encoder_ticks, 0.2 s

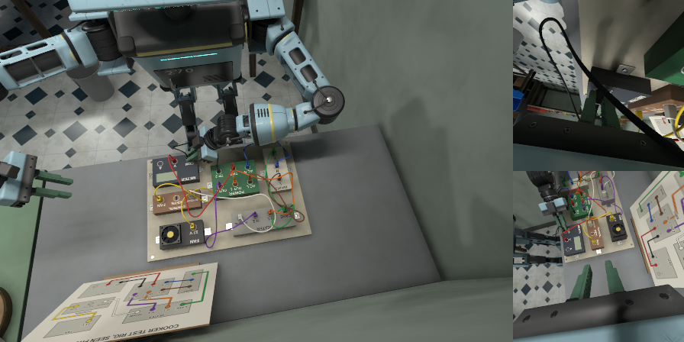R joints 136 62 -93 82 -51 90 -64, 530 -334 295, 0 57 -82, 100 -1 0, 25. L joints 104 29 -99 122 68 -38 6, 366 -64 62, -1 -71 -70, 100 -1 0, 11. Torso joints 396. Base. Camera 838 93 932, -40 7 -91, 16 99 0
3598,2749,993,2980,1471,3076,1318,25,3235,2383,924,3433,2822,1616,2114,11,396,0,0,2048

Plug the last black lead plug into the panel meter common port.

3597,2749,993,2979,1471,3076,1317,25,3235,2382,924,3431,2820,1615,2115,0,396,0,0,2048
